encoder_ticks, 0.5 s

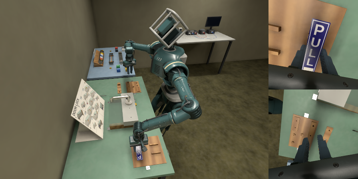R joints 89 41 -76 129 -83 100 -31, 326 -122 240, 1 1 -100, 87 49 1, 22. L joints 85 87 -114 97 86 -61 -79, 346 507 27, 0 -1 -100, 100 1 0, 35. Torso joints 434. Base. Camera 430 1019 887, -10 -80 -59, -99 13 -1
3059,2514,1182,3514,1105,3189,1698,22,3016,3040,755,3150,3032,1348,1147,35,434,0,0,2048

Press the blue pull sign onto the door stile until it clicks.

3039,2539,1174,3532,1084,3181,1669,22,3017,3040,755,3150,3031,1348,1148,0,434,0,0,2048
